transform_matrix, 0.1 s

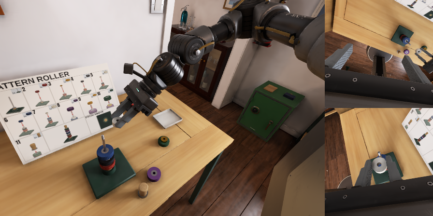R 502 -113 252, 25 70 -67, 94 -34 0, 30. L 571 158 513, 0 0 -100, 0 -100 0, 110. Camera 205 89 582, 45 -64 -62, -76 -64 11
right matrix: 0.230 0.940 0.254 0.502 0.627 -0.342 0.700 -0.113 0.744 -0.002 -0.668 0.252; gripper: 0.030
left matrix: 1.000 0.001 -0.001 0.571 0.001 -1.000 0.000 0.158 -0.001 0.000 -1.000 0.513; gripper: 0.110

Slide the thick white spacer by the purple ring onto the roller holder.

right matrix: 0.234 0.940 0.250 0.509 0.647 -0.342 0.681 -0.091 0.726 0.002 -0.688 0.252; gripper: 0.000
